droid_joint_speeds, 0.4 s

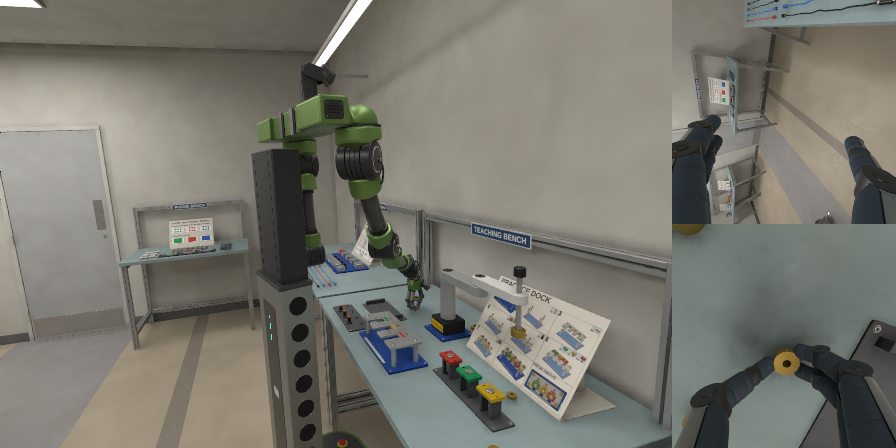R joints -34 27 42 -25 -36 -140, 567 80 844, -4 0 -100, -98 -17 4, 18, tips 0 -17 144, 12 18 146, -12 17 146. L joints 88 -12 135 0 -108 -1, 94 632 1133, 3 81 -58, -2 -58 -82, 126, tips 0 75 145, 12 -74 147, -12 -74 147. Torso joints 801. Base. Camera -520 -1128 1522, 48 86 -16, 87 -49 -6

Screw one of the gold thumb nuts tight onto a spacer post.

[0.00, -0.04, 0.15, 0.05, -0.10, -0.07, 0.98, 0.000, 0.000, 0.000, 0.000, 0.000, 0.000, 0.000, 0.000, 0.000, 0.00, 0.00, 0.00, 0.00, 0.00, 0.00, 0.00, 0.000, 0.000, 0.000, 0.000, 0.000, 0.000, 0.000, 0.000, 0.000, 0.000, 0.000, 0.000, 0.000]
